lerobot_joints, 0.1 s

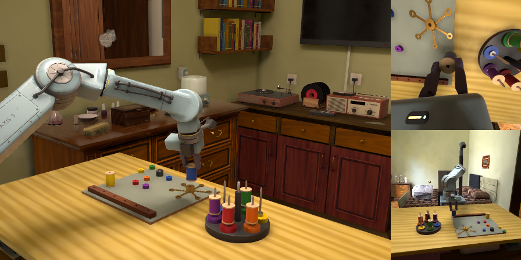R joints -18 56 -49 68 37 69 109, 755 -34 136, 32 8 -94, 28 -96 1, 30. Torso joints 530. Base. Camera -86 -806 527, 71 66 -25, 68 -73 1
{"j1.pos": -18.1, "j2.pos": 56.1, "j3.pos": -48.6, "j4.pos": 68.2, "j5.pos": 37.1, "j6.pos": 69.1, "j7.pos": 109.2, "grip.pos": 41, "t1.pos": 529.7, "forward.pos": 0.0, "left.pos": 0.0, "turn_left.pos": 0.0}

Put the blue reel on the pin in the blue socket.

{"j1.pos": -13.3, "j2.pos": 56.2, "j3.pos": -50.6, "j4.pos": 64.1, "j5.pos": 35.6, "j6.pos": 74.0, "j7.pos": 108.5, "grip.pos": 34, "t1.pos": 527.9, "forward.pos": 0.0, "left.pos": 0.0, "turn_left.pos": 0.0}
